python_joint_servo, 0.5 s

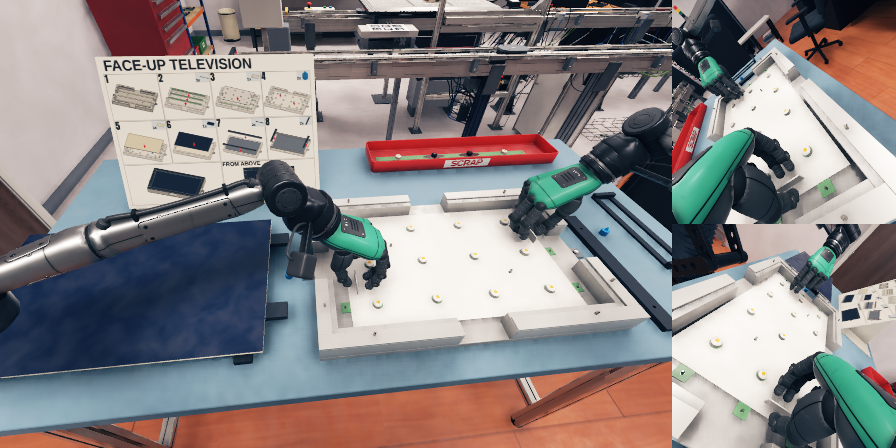R joints 83 67 -88 61 127 -84 -102, 485 -436 23, 1 0 -100, 0 100 0, 20, tips 15 29 125, 24 64 126, 6 64 126, -10 41 63, -21 40 56. L joints 74 27 -81 102 82 -57 -20, 407 -81 22, 0 0 -100, -1 100 0, 20, tips 15 -29 124, 24 -64 125, 6 -64 125, -10 -41 62, -22 -40 56. Torso joints 260. Base. Head -6 40. Camera 131 -9 447, 69 -8 -72, -10 -99 1
right.servo_j([1.453, 1.163, -1.531, 1.060, 2.221, -1.471, -1.773])
right.gripper.move(0.020)
right.move_thumb(0.015, 0.029, 0.125)
right.move_index(0.024, 0.064, 0.126)
right.move_middle(0.006, 0.064, 0.126)
right.move_ring(-0.010, 0.041, 0.063)
right.move_little(-0.021, 0.040, 0.056)
left.servo_j([1.286, 0.477, -1.409, 1.779, 1.434, -0.999, -0.347])
left.gripper.move(0.020)
left.move_thumb(0.015, -0.029, 0.124)
left.move_index(0.024, -0.064, 0.125)
left.move_middle(0.006, -0.064, 0.125)
left.move_ring(-0.010, -0.041, 0.062)
left.move_little(-0.022, -0.040, 0.056)
torso.move(0.260)
base.move(0.000, 0.000, 0.000)
head.move(-0.106, 0.694)

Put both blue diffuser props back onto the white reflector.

right.servo_j([1.494, 1.185, -1.506, 1.091, 2.202, -1.513, -1.720])
right.gripper.move(0.022)
right.move_thumb(0.015, 0.027, 0.125)
right.move_index(0.024, 0.066, 0.126)
right.move_middle(0.007, 0.066, 0.126)
right.move_ring(-0.010, 0.041, 0.065)
right.move_little(-0.022, 0.040, 0.059)
left.servo_j([1.323, 0.485, -1.375, 1.811, 1.458, -1.043, -0.309])
left.gripper.move(0.023)
left.move_thumb(0.015, -0.026, 0.124)
left.move_index(0.023, -0.067, 0.125)
left.move_middle(0.006, -0.067, 0.125)
left.move_ring(-0.010, -0.041, 0.065)
left.move_little(-0.022, -0.040, 0.059)
head.move(-0.104, 0.691)
